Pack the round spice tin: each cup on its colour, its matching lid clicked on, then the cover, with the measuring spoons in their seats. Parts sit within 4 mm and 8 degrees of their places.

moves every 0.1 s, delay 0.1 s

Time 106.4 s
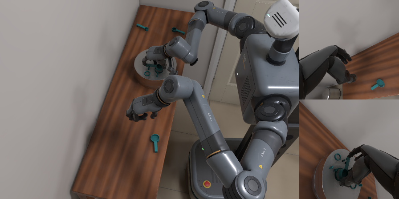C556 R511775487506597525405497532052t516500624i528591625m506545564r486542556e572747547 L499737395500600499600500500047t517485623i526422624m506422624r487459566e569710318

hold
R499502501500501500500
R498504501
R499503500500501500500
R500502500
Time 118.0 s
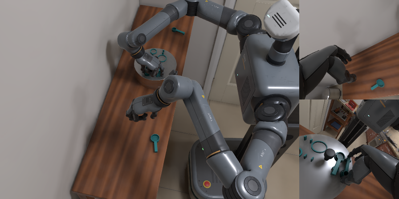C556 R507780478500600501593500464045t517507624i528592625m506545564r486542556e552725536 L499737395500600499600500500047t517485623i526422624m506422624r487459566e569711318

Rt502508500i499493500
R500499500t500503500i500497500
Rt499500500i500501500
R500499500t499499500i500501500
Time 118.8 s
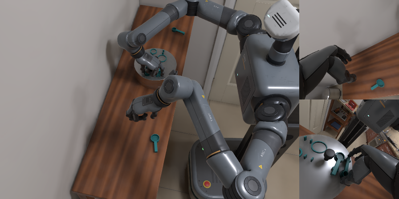C556 R507779478500600501593500464050t517504624i528595625m506545564r486542556e552725536 L499737395500600499600500500047t517485623i526422624m506422624r487459566e569711318

R501469499499502501500t500485499m500498507r500499505
R501466489497508501500m500499507r500499506e502485503
R502473478495514502500m500500506r500499505
R502490464493519503500t500498500r500499505
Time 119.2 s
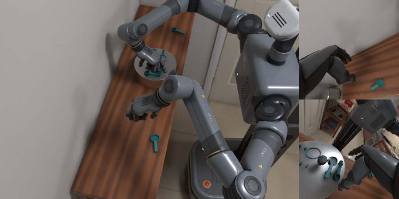C556 R508767475499600498590500457069t517489622i529605624m506543571r487541563e553721537 L499736395500600499600500500047t517485623i526422624m506422624r487459566e569710318

R503507454492521503500
R502515449491522504500m500500501e502508503
R502517449492522505500
R503517449493523506500
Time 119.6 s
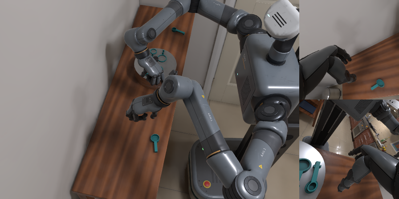C556 R508770455491599489572499431070t517487622i529605624m506544574r487540567e553722538 L499737395500600499600500500047t517485623i526422624m506422624r487459566e569710318

R504517448493523507500
R503517448493522508500e496505495
R503518448494522508500
R503517447494523508500
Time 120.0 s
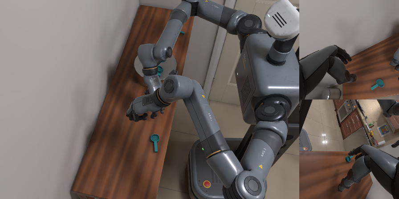C556 R509777432477596486545498411070t517488622i529605624m506544574r487540567e552725536 L499736395500600499600500500047t517485623i526422624m506422624r487459566e569710318

R504517446495522509500
R505516448496521509500
R505515450496520509500
R504514456497518508500
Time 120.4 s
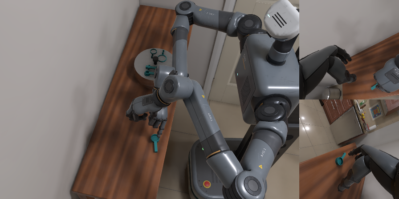C556 R510785410462592491514497401070t517488622i529605624m506544574r487540567e546731526 L499737395500600499600500500047t517485623i526422624m506422624r487459566e569710318

R503512464498515507500
R501507478498510505500
R500503492
hold
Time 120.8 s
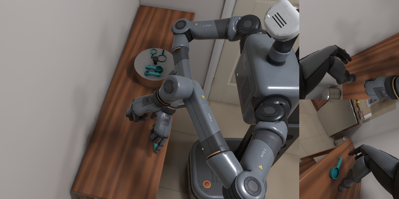C556 R511788397454589497496494400070t517488622i529605624m506544574r487540567e543745512 L499737395500600499600500500047t517485623i526422624m506422624r487459566e569710318

hold
hold
hold
R502510499501499500500t500504501i499496501
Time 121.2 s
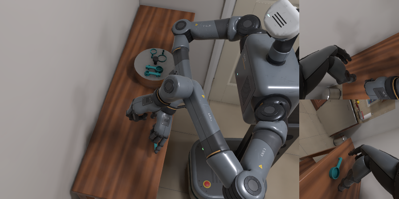C556 R511789397453588496497494400070t517488622i529605624m506544574r487540567e543746512 L499737395500600499600500500047t517485623i526422624m506422624r487459566e569710318

R504520500
R502521500i499496501
R501517500t500506501i499494500
R500510500t500507501
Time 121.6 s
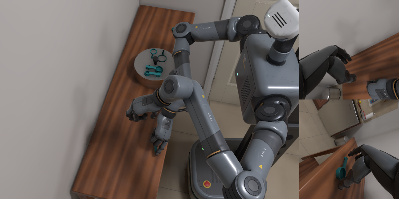C556 R511796397453588497497495400064t517492623i528600625m506544574r487540567e545749512 L499737395500600499600500500047t517485623i526422624m506422624r487459566e569710318

R500505500t500506500
R500502500t500504500i500496500
Rt500504500i500495500
Rt500502500i500498500
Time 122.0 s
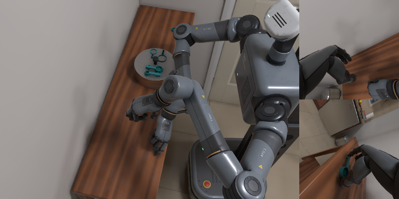C556 R511798397453588497498495400054t517498624i528595625m506544574r487540567e545751512 L499737395500600499600500500047t517485623i526422624m506422624r487459566e569710318

Rt500506501i499495501m500500499r500500499
Rt500510501i499491501m500500497r500500497
Rt500511501i499489501
Rt501512501i499489501m500500497r500500497
Ri499489501m500500497r500500497
Rt502511501m500500497r500500497
